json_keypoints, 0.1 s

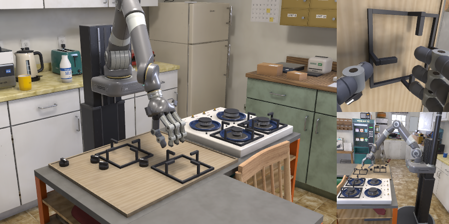R 660 -212 105, 43 0 -90, 90 -2 43, 58, tips 0 -42 176, 30 39 178, 0 39 178, -30 39 178. Base. Camera 1625 -1164 645, -68 67 -30, 70 71 0
{"arm": {"points": [608.6, -212.2, 214.1, 624.4, -210.9, 88.9, 695.0, -212.5, 122.1], "thumb": [0.0, -41.9, 176.1], "index": [30.3, 38.8, 177.8], "middle": [0.0, 39.4, 178.1], "ring": [-30.3, 38.9, 178.0]}, "base": [0.0, 0.0, 0.000]}

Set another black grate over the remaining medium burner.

{"arm": {"points": [608.6, -211.7, 211.0, 624.1, -211.6, 85.8, 694.9, -214.0, 119.0], "thumb": [0.0, -41.8, 176.2], "index": [30.3, 39.0, 177.4], "middle": [0.0, 39.9, 178.4], "ring": [-30.3, 39.2, 178.1]}}
